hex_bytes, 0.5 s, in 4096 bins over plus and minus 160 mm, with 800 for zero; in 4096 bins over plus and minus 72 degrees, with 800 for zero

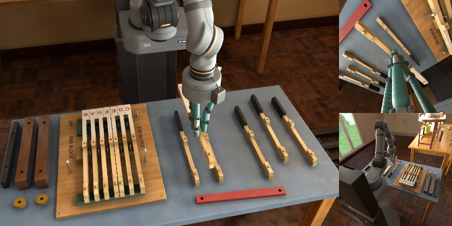R 81 724 724, 0 100 0, -98 0 -20, 20. Base. Camera 840, 0 67 74, 100 0 0

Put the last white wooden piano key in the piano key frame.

80CDF980B8068117FEE82800800800
